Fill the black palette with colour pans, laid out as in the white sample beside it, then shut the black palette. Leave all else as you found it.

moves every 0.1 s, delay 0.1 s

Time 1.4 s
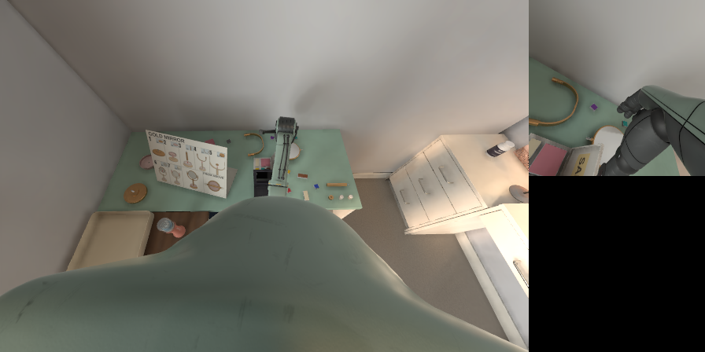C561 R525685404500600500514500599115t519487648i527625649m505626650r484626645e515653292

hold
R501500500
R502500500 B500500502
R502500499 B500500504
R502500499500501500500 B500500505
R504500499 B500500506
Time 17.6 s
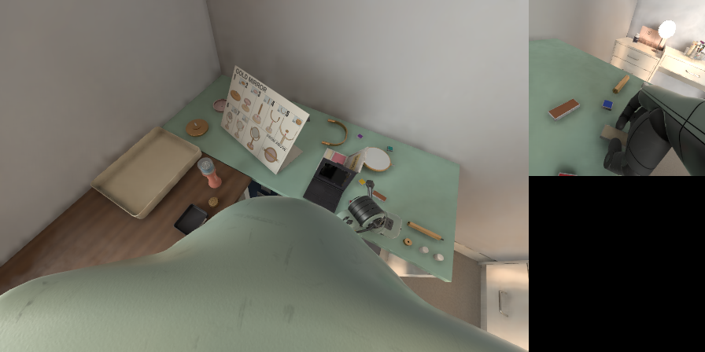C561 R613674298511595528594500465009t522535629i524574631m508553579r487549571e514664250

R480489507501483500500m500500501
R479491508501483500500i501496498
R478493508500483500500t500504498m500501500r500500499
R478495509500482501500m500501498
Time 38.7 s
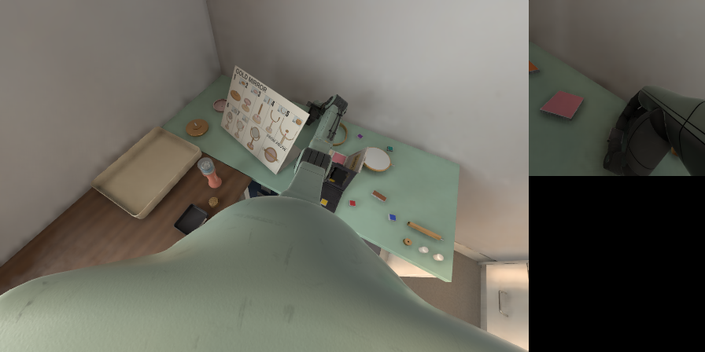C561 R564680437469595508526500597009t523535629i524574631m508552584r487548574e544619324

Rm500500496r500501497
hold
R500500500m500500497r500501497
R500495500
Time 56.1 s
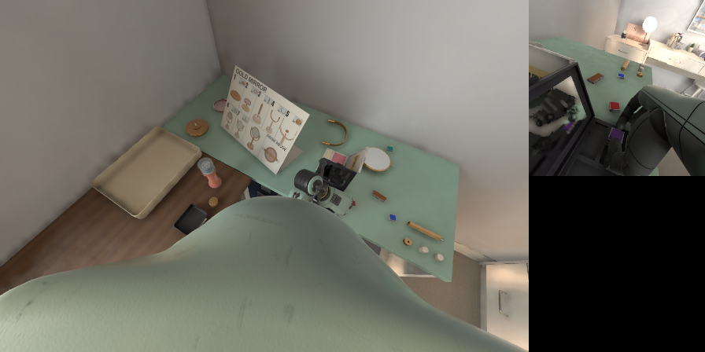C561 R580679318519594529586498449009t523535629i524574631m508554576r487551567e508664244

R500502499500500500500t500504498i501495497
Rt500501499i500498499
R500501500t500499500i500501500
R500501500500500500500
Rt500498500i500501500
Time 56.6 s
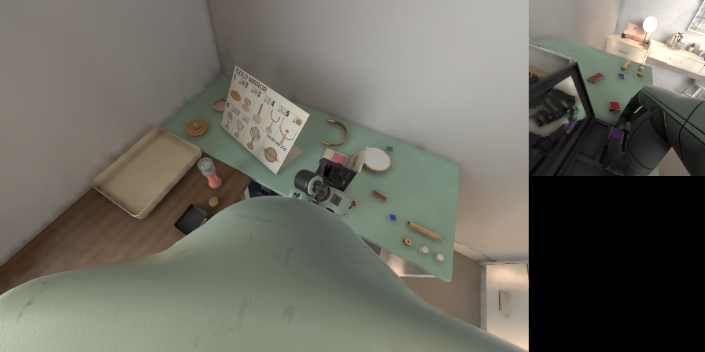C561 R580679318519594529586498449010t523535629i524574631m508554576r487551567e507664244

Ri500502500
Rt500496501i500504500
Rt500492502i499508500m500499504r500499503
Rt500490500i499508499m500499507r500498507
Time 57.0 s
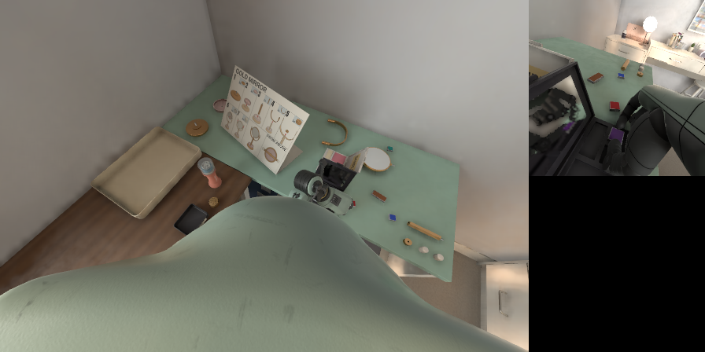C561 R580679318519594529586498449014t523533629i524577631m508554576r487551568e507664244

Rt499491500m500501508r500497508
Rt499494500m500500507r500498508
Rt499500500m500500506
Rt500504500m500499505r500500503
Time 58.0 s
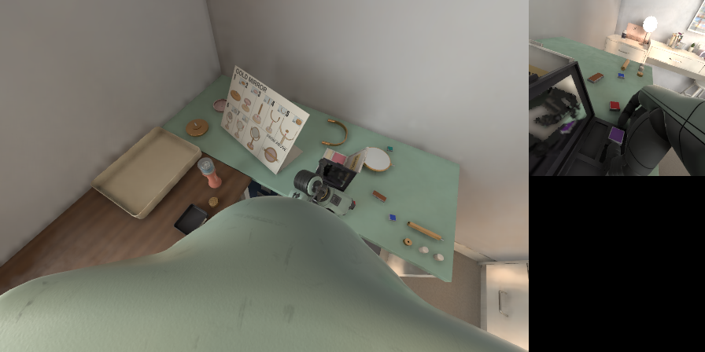C561 R580679318519594529586498449022t522528629i523584630m508552589r487548580e507664244

R501493500
R501489500
R509484506t500499500
R519481512501500501500
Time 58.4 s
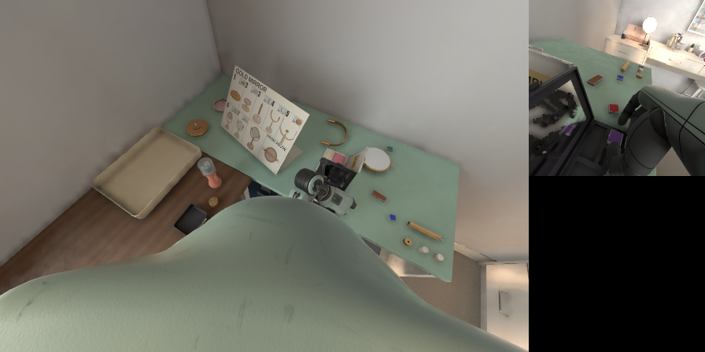C561 R580676318519594529586498449020t522529628i523584630m508552589r487548580e508664245

R527476514501500502500
R533470512501500501500
R536467507501499501500
R538467503502497500500
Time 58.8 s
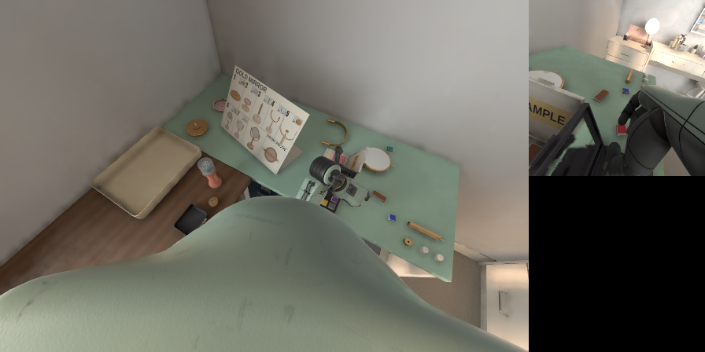C561 R592666324517594530586501449021t522528628i523584630m508552589r487548580e516663259

R541471502502497500500
R543477505502498500500
R542488516502498499500
R540498526502497499500
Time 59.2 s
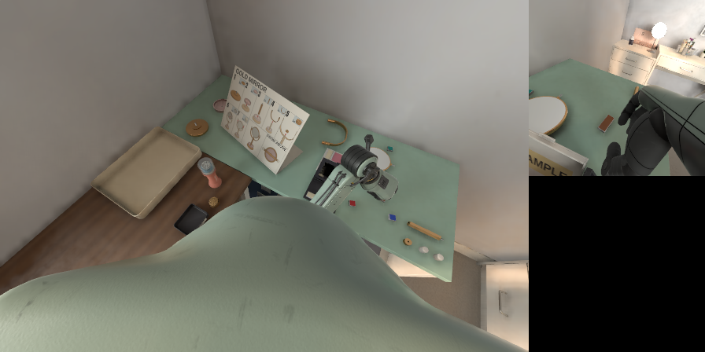C561 R610653326515593534588503453021t522528628i523584630m508552589r487548580e530659271

R536505534502497499500
R532509538502497499500
R528512540502497499500
R527514541502498498500
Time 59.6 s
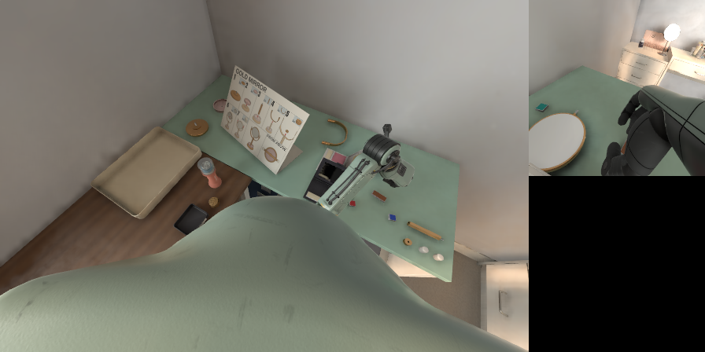C561 R626654340513592536590504457021t522528628i523584630m508553589r487548580e541653280

R526515541502498498500
R525516542502497498500
R525517542502497498500
R525517541502497498500
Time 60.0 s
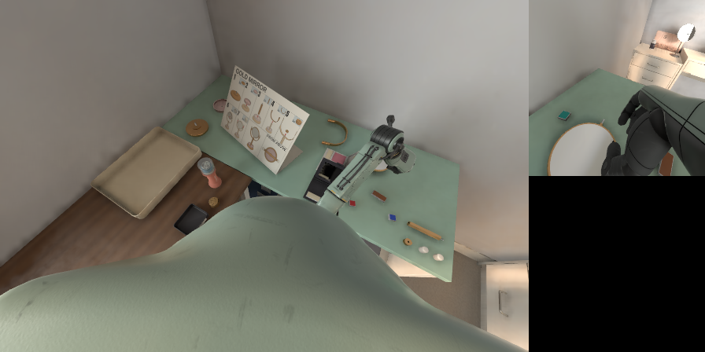C561 R638660358512592538592504461021t522528628i523584630m508553589r487548580e548647288

R524517539502497497500
R523518537501497497500
R521517533501498497500
R518515529502498498500
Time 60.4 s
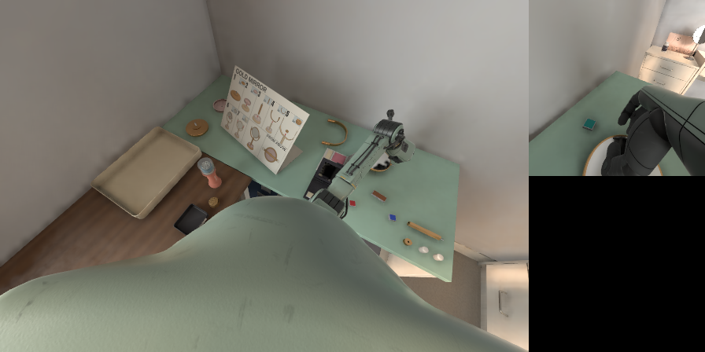C561 R651668377513591540594502466021t522528628i523584630m508553589r487548580e557634300

R514513522501498498500
R510510516501499498500
R504506509
R500503504
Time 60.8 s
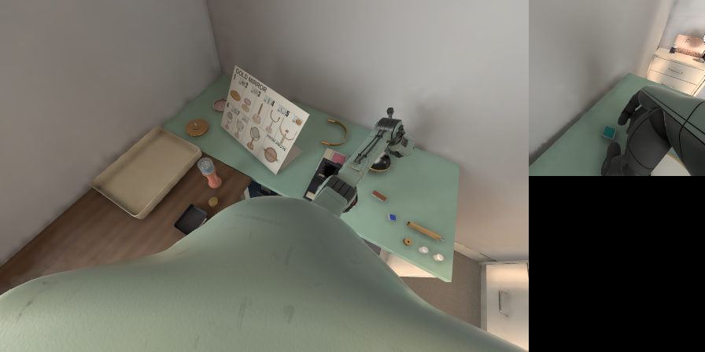C561 R657673385513590541595501468021t522528628i523584630m508553589r487548580e561628304

hold
hold
hold
hold
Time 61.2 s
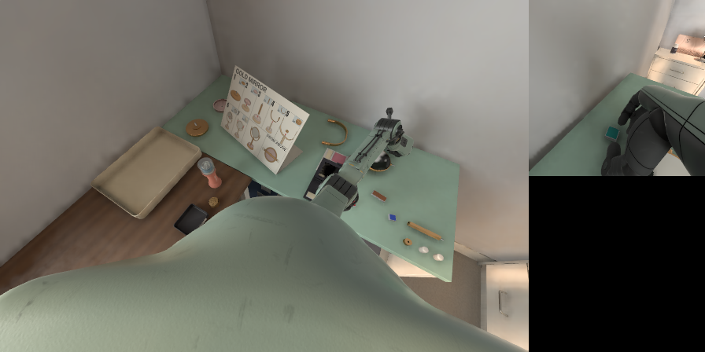C561 R657674386514590542595500468021t522528628i523584630m508553589r487548580e561628305

hold
R499500501
hold
hold
hold
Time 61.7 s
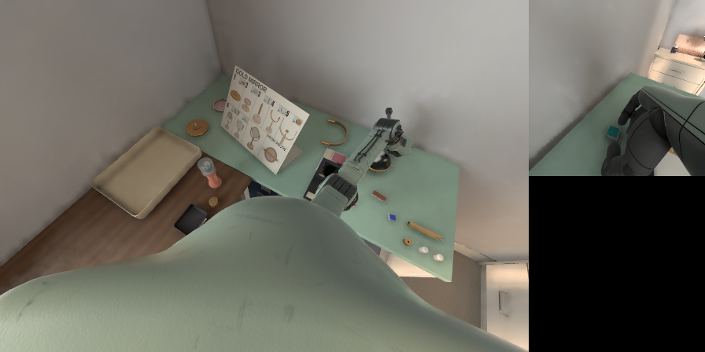C561 R657674386514590542595500468021t522528628i523584630m508553589r487548580e561628305

R506504501t500503500i500497500
R511507502t500501500i500499500
R512509502t500503499i500497499m500500498r500501498
R509510502500501499500t500501500i500498500m500500501r500501500
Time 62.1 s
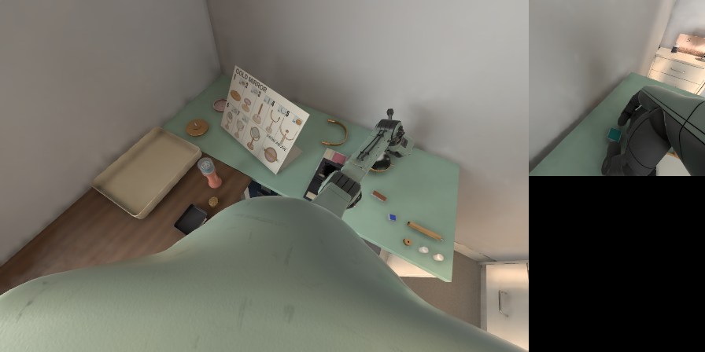C561 R660676387514590542595500468019t522530628i523583630m508553589r487548580e563625306

R505510501t501500500i500499500m500500501
R502507501t500502500i500497500m500500499r500500499
R501504500500500500500t500501500i500499500m500500501r500499501
Ri500498500m499500500r500499500
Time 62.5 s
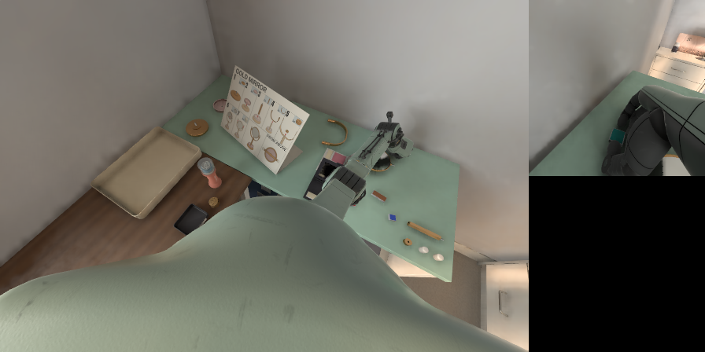C561 R662680387515590541594500467016t523531628i523580630m508553588r487549579e565622307

Ri500501501m500500501r500500501
hold
Rt500501500i500499500
Rt500504500i501495500
Rt500505500
Ri501495500
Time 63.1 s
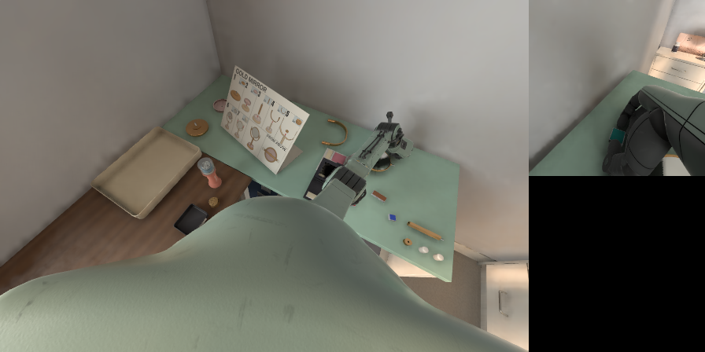C561 R662680388515590541594500467014t523533628i523579630m508552589r487549580e565621308

Ri500496500
Rt500498500i499500500
Rt500499499i500498499m500500499r500500499
Rt500502499i500496498m500500497r500500497
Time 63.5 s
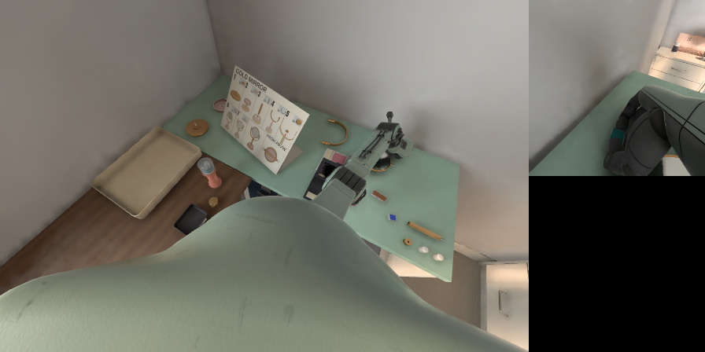C561 R662680388515590541594500467009t522536629i524575631m508552589r487549580e565621308

Rt500506498i501494497m500500496r500500496
Ri501494498m500500496
Rm500500496r500500497
Rm500500496r500500497
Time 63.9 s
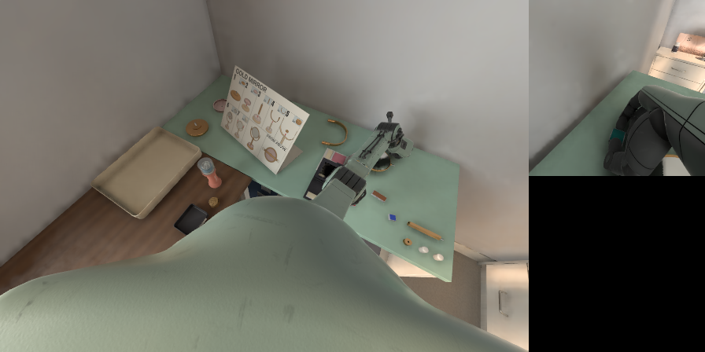C561 R662680388515590541594500467009t522535629i524574630m508553585r487549576e565621308

Rm500500496r500500497
Rm500500496r500501497
R500495500m500500496r500501497
R499488500
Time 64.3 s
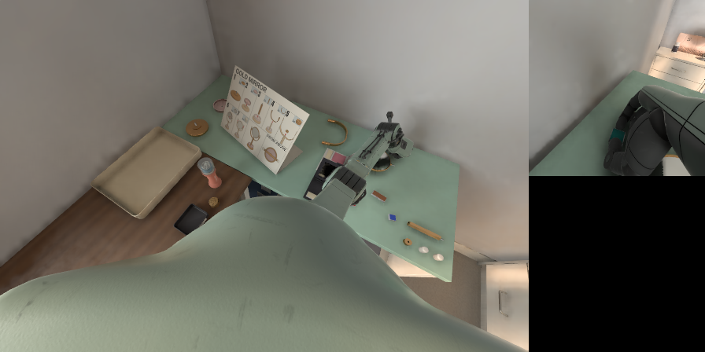C561 R662680387515590541594500467009t522536629i524574631m508553580r487549572e565622307

R497478498501500499500m500501497r500501497
R493469495501501499500
R488465492501502499500
R485463491501501499500r500501498
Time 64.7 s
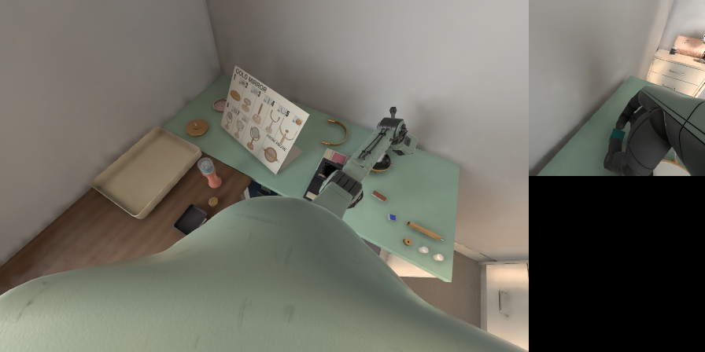C561 R661671386516589542594499466009t522536629i524574631m508553577r487550569e563625306

R482464488501501499500
R478465485501502499500
R473467483500502499500
R469467480500501499500
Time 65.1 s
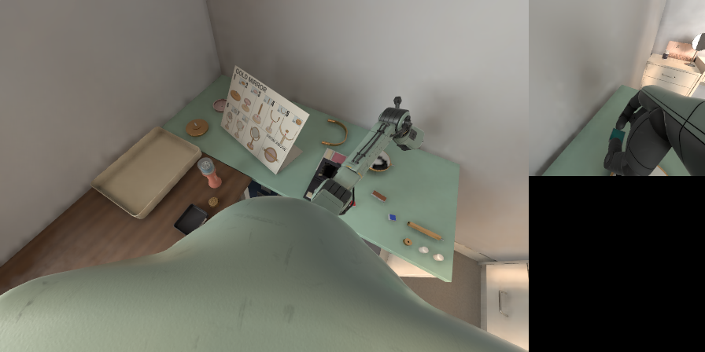C561 R653655381519588544593498464009t522536629i524574631m508554576r487551567e557633302

R465469477500501499500
R462473475500502500500
R460477474500502500500
R458482473500502500500
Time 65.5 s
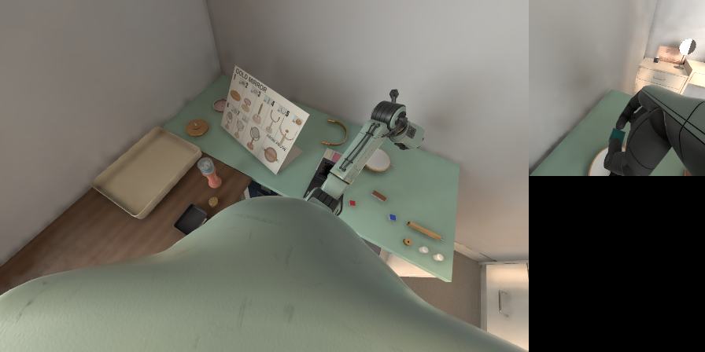C561 R638641371522587544592496461009t522536629i524574631m508554576r487551567e550641298

R457487473
R456492472499502501500
R456497472499502501500
R456503472499502501500
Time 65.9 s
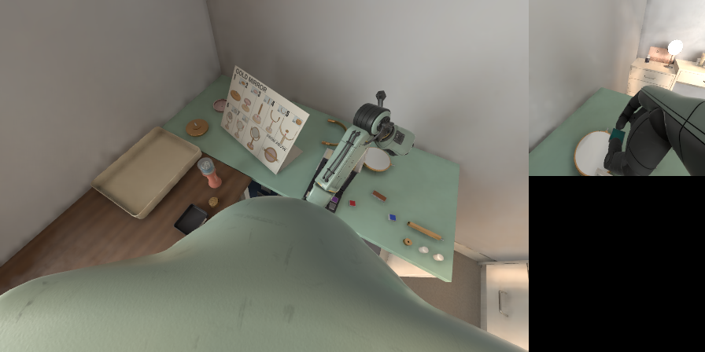C561 R619634358524587544591496459009t522536629i524574631m508554576r487551567e540648292

R456509472499502501500
R457515472499502501500
R459521473499502502500
R462526474499502502500
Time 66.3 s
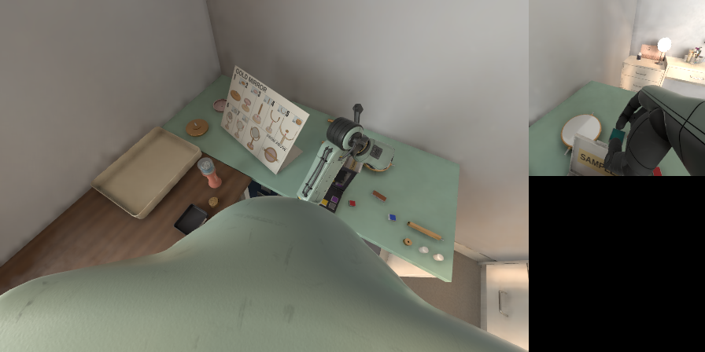C561 R600638345525587543590496456009t522536629i524574631m508554576r487551567e528656281

R465530475499502502500
R467534475498502502500
R469536475498502502500
R472538476499502502500
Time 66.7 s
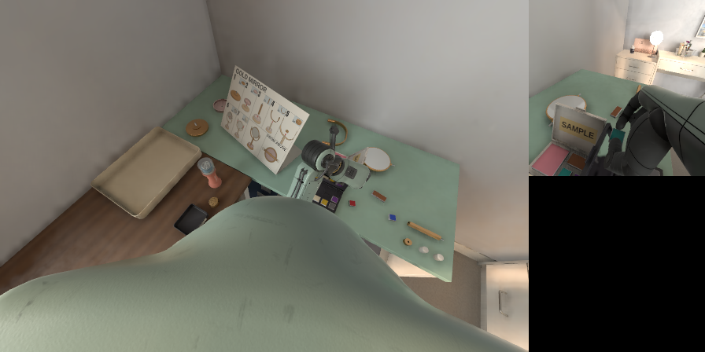C561 R584650333525588541588497453009t522536629i524574631m508554576r487551567e516663264

R475539477499502502500
R479535479499501502500
R484529483499501503500
R488523487
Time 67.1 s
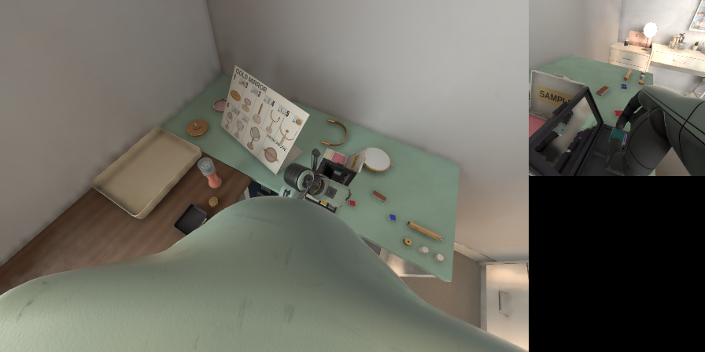C561 R573667323524589539587498451009t522536629i524574631m508554576r487551567e508664243

R492516491499500502500
R496507495
R499502499
hold
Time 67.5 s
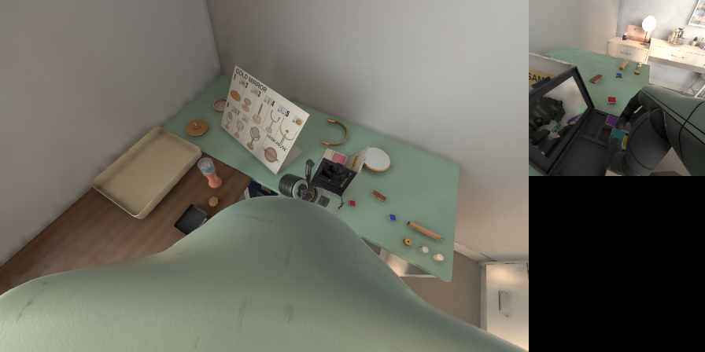C561 R569674319522590538587500450009t522536629i524574631m508554576r487551567e505664236

hold
hold
hold
R501499500
hold
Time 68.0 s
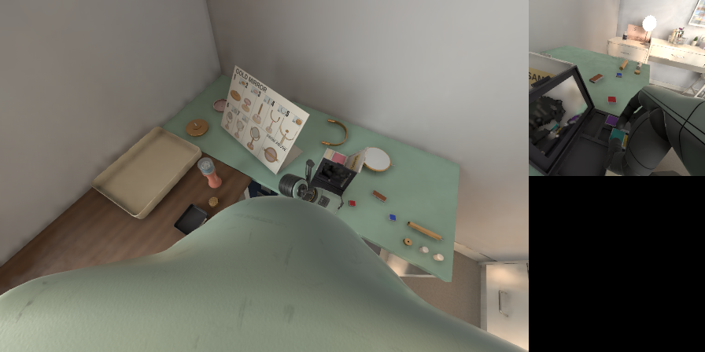C561 R569674319522590538587500450009t522536629i524574631m508554576r487551567e505664236

hold
R505501504497500495500
R509503509494500490500
R508505510495500490500
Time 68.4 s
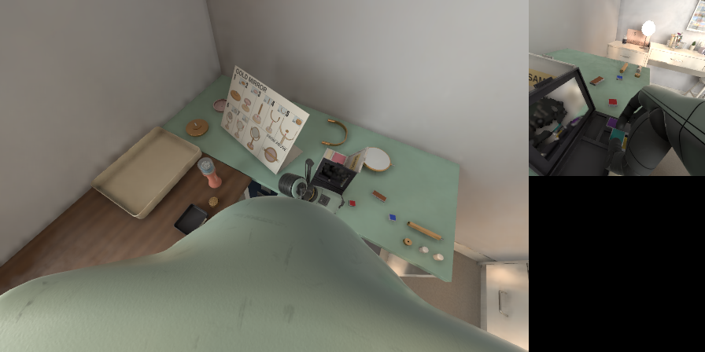C561 R572674321528590534587492451009t522536629i524574631m508554576r487551567e506664238

R506506508497500492500
R503505504498500496500
R501505501
R500505500
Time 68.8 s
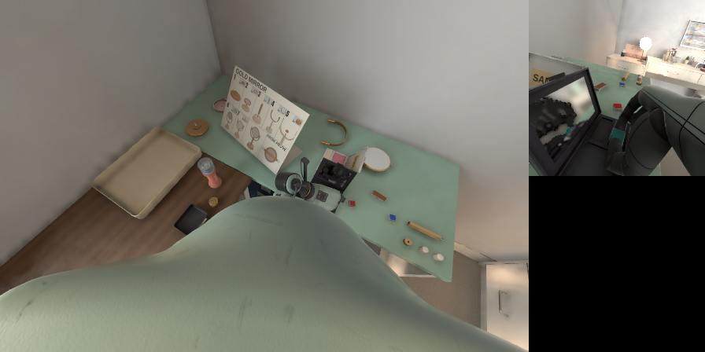C561 R574677323535588531586484451009t522536629i524574631m508554576r487551567e507664239

R500504499
R499502500
hold
R499500501
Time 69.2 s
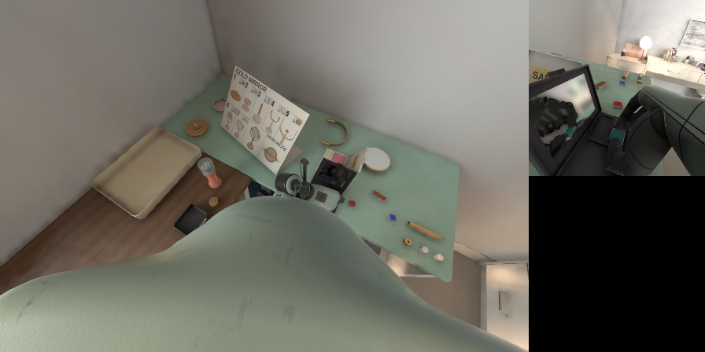C561 R574678323535588532586484451009t522536629i524574631m508554576r487551567e506664238

R499500501
hold
hold
Rt501504498i501495498
Rt500501499i500498499
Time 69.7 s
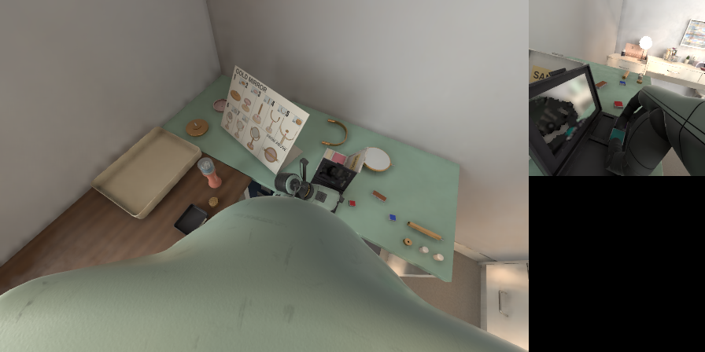C561 R573678323535588531586484451009t522536629i524574631m508554576r487551567e507664238

Rt500499500i500501500
hold
Rt500498500i500502500
Rt500497500i500504500m500499503r500499503
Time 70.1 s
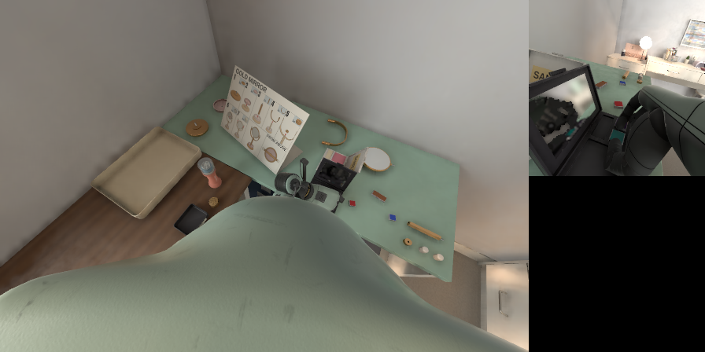C561 R573678323535588531586484451011t522535629i524575631m508554576r487551567e507664238

Rt500494500i499507500m500500507r500497507
Rt500492501i499509499m500500507r500498509
Rt499490501i498510500m500500507r500498508
Rt496490507i498511504m500499506r500500506
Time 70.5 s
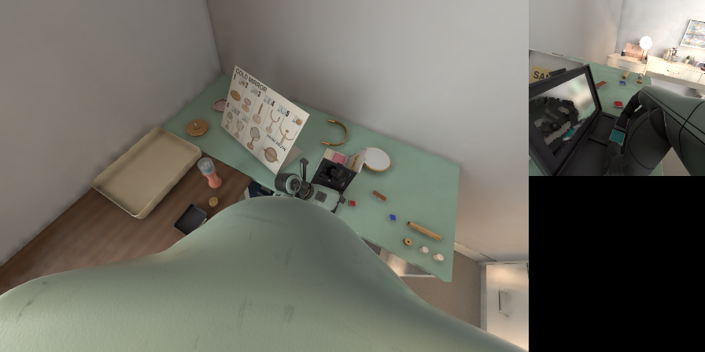C561 R573678323535588531586484451022t522527629i523583630m508553583r487549575e507664238

Rt496492508i498509507m500499505
Rt499494507
Rt501493505m500500502r500500501
Rt499492503
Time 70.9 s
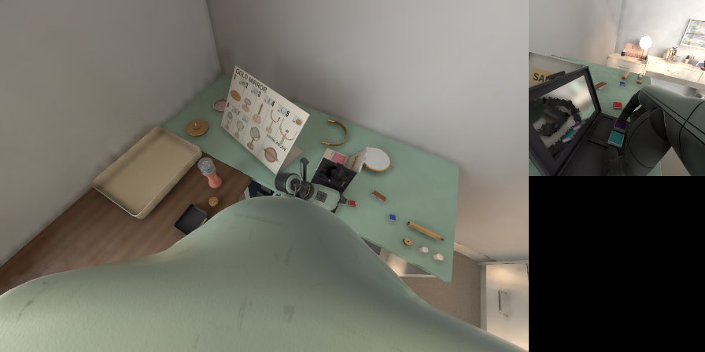C561 R573677323534588532586484451031t521523635i521594637m508552589r487549579e507664239

R500504501t500491503
R500504501499500499500t498490502
R500502501t496490502
R500498501t494490502
R500493500t494490501
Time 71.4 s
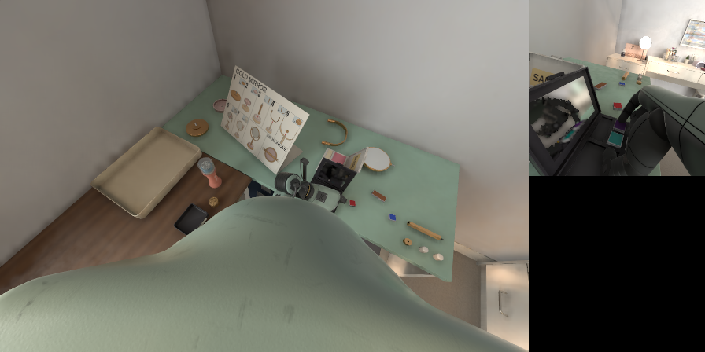C561 R573677323535588532586484451034t523520637i521594637m508552590r487548580e507664238

R501486492499501501500t495493500
R506480484500503503500t500500499
R519481482500504504500t503506498
R533485484499504504500
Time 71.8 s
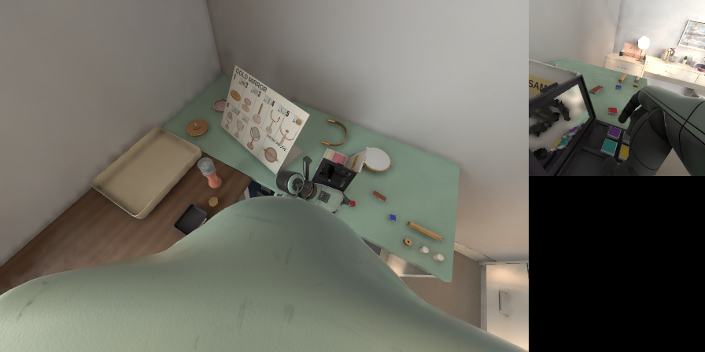C561 R574671319533589531585486449043t517511638i521594637m508552590r487548580e507664239

R542491489499505504500t502504499
R547496494499505505500
R548500499499505505500
R548502503499505504500
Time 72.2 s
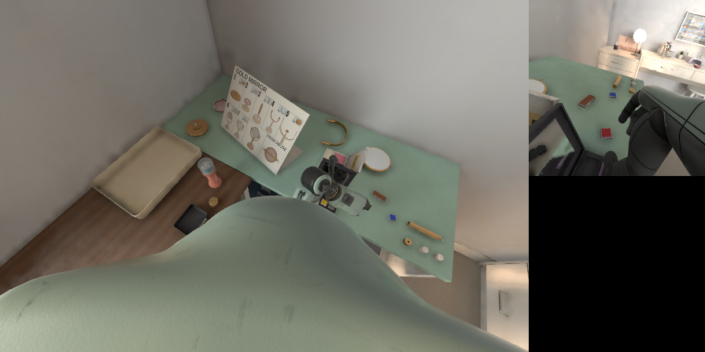C561 R594667314527592528582493443036t520518636i521594637m508552590r487548580e513664253

R547505508499505503500
R545507512499504503500
R538508514499504504500
R531507514499503503500
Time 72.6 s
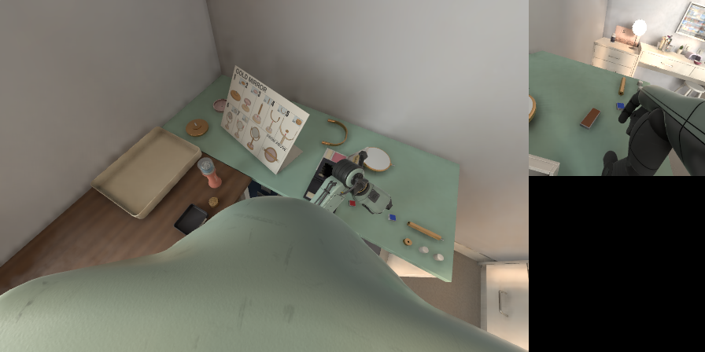C561 R612669317523594525579497439036t520518636i521594637m508552590r487548580e523662263

R523506512500502502500
R516505509500502501500
R508503505
hold
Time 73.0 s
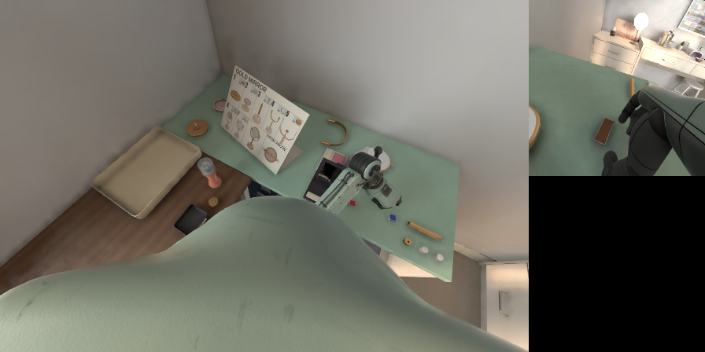C561 R622672322520595524577500436036t520518636i521594637m508552590r487548580e532659271

R500500501
hold
R501501500
R507504500
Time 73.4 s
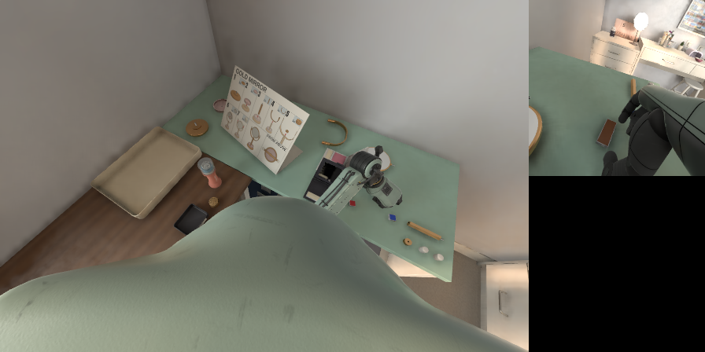C561 R623672323520595524577500436036t520518636i521594637m508552590r487548580e532658271

R512508501
R514510502500501500500
R512511501
R508510501
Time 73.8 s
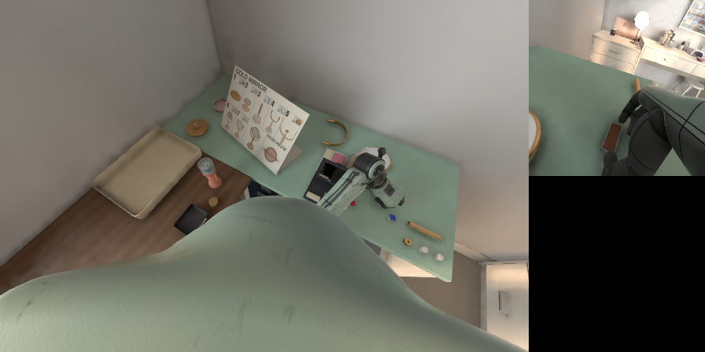C561 R628676323520595523576500435036t520518636i521594637m508552590r487548580e534658272

R503509500
R501505500
hold
R500501500
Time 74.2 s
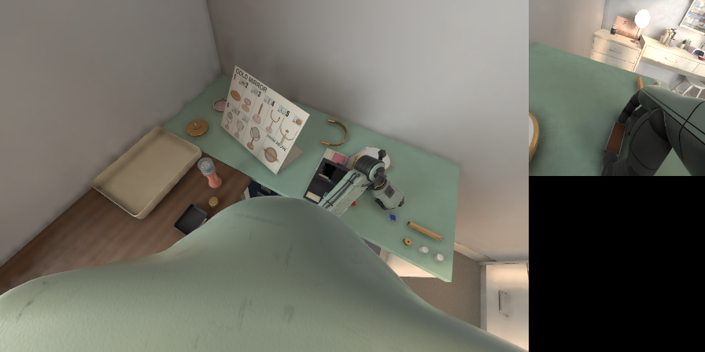C561 R630679324520595524576500435036t520518636i521594637m508552590r487548580e535658272

hold
Rt501502497i501498497
Rt502506493i502495493
R500500500
Rt499501501i499500501
Rt498502503i499497503m500500498r500500498
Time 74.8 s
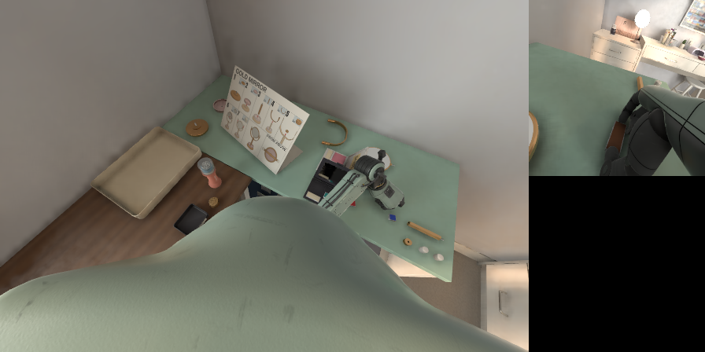C561 R630679323520595523576500435031t522522630i522591631m508552590r487548580e534658271

Rt499503503m500499496r500500496
Rt501503499i501496498
Rt501503498m500500496r500500496
Rr500501497
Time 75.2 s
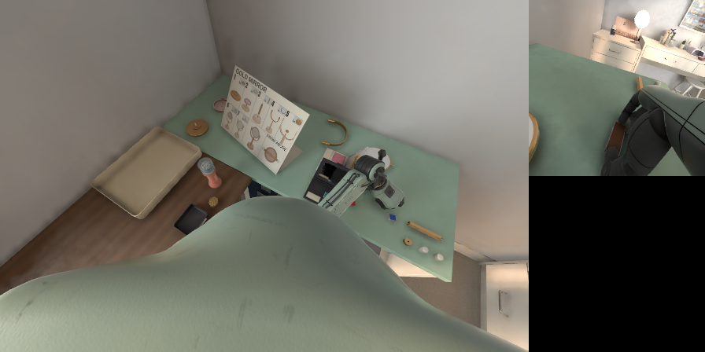C561 R630678324520595523576500435030t521522633i521590634m508551586r487548576e535658272

Rt500504499m500501497
Rt500505499i501496499m500501497r500501498
R500499500
R500495500t500506498i501494498m500500497r500501497
R499490499t500507498m500500497
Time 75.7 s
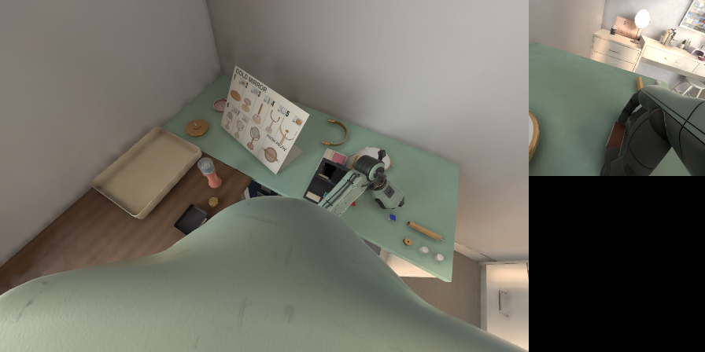C561 R630679323520595523576500435031t521522632i522590633m508553582r487550573e534658272

R490487495500499500500
R480486489501498500500t500508498i500492498m500501497r500501498
R471486485501497501500
R464487485501496501500
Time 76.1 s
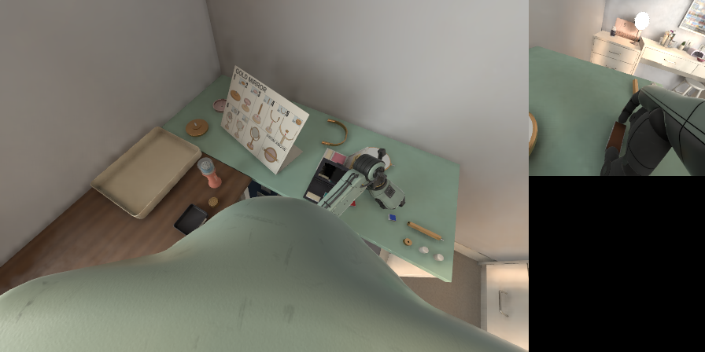C561 R625673321520595524577500436031t521522632i522591633m508553578r487551570e532659270

R460489488501495500500m500500499r500500498
R457491491500496501500
R454495496500496501500
R453498502500496501500
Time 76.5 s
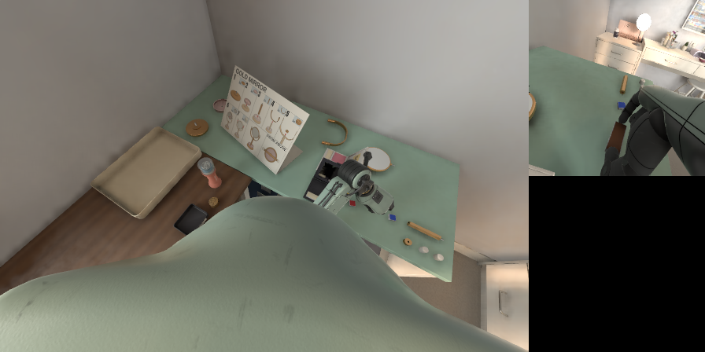C561 R608668316518595527581501441031t521522632i521591633m508554577r487551568e522662262

R455503509499495501500
R458506514499495500500
R464509516499496501500
R471511516499497501500
